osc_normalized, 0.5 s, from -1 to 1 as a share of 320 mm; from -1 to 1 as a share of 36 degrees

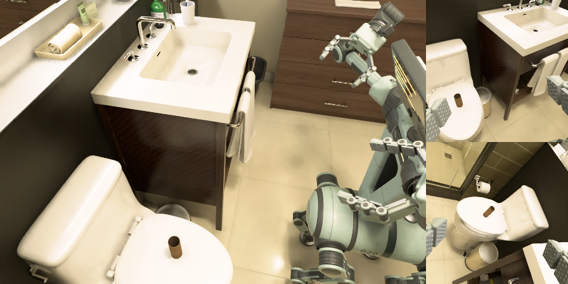R 335 -128 1105, 54 70 -47, 83 -37 41, 116. L 353 314 1176, 72 -51 -47, -44 -86 25, 116. Camera 537 691 1598, 15 -67 -73, -98 -22 0

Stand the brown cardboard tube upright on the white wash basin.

[0.001, 0.000, 0.059, 0.000, 0.000, 0.000, -1.00, 0.001, 0.000, 0.059, 0.000, 0.000, 0.000, -1.00]
